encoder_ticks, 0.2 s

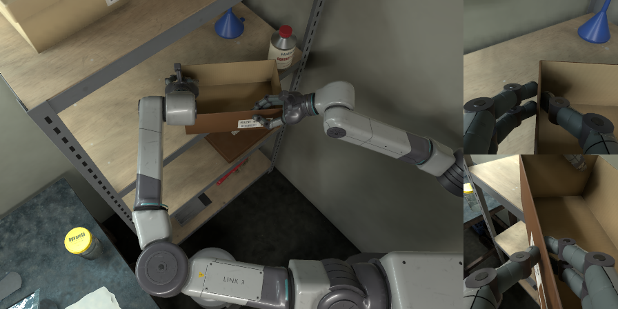R joints 76 -15 -69 73 64 -51 80, 529 396 1144, 14 82 -55, 99 -7 15, 0, tips 0 -7 145, 12 7 146, -12 7 146. L joints -41 91 48 85 -94 38 -85, 641 619 1148, 81 10 -57, 12 -99 -1, 0, tips 0 5 145, 12 -9 146, -12 -9 146. Torso joints 298. Camera -31 483 2018, 44 -2 -90, 1 -100 2
2912,1873,1261,2876,2772,1467,2959,0,0,-7,145,12,7,146,-12,7,146,1582,3089,2596,3014,980,2479,1080,0,0,5,145,12,-9,146,-12,-9,146,298

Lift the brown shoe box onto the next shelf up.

2930,1851,1258,2800,2798,1491,2924,0,0,7,139,12,-4,141,-12,-5,140,1536,3170,2561,2939,1085,2400,1030,0,0,-10,137,12,2,141,-12,2,141,298
